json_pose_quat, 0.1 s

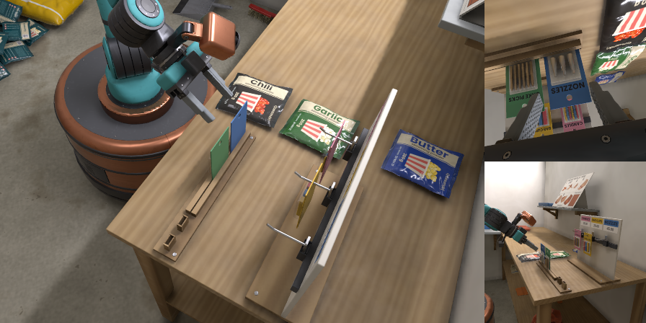R 527 212 115, 49 63 -60, -79 61 0, 66. Camera 1066 125 730, -53 15 -83, 17 98 7
{"arm": {"position": [0.527, 0.212, 0.115], "rotation": [0.399, -0.395, 0.804, 0.196], "gripper": 0.066}}

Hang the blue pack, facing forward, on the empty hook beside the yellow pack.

{"arm": {"position": [0.523, 0.207, 0.104], "rotation": [0.397, -0.395, 0.805, 0.195]}}
